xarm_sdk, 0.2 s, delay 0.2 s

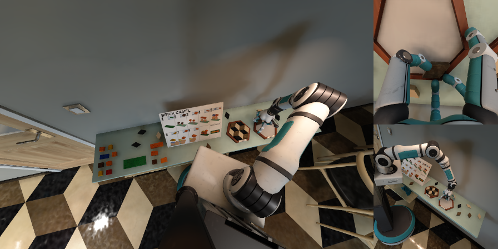R 635 -156 28, 0 0 -100, 21 98 0, 33, tips 0 -27 133, 89 -29 145, 13 20 133, -15 19 133, -89 -29 145. Base. Camera -1 210 937, 38 17 -91, 40 -92 0
arm.set_servo_cartesian([634.7, -156.4, 28.5, -179.8, -0.1, 168.2])
arm.set_gripper_position(180)
arm.move_thumb(0.0, -26.5, 132.6)
arm.move_index(89.2, -29.1, 144.6)
arm.move_middle(13.2, 19.6, 132.8)
arm.move_ring(-14.8, 18.9, 132.8)
arm.move_little(-89.3, -29.2, 144.8)
base.move(0.0, 0.0, 0.0)

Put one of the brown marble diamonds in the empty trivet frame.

arm.set_servo_cartesian([634.3, -155.7, 27.6, -179.9, -0.1, 168.1])
arm.set_gripper_position(258)
arm.move_thumb(0.0, -31.9, 133.2)
arm.move_index(102.3, -33.6, 137.5)
arm.move_middle(18.8, 26.1, 132.9)
arm.move_ring(-19.1, 25.5, 132.8)
arm.move_little(-101.9, -33.2, 137.7)
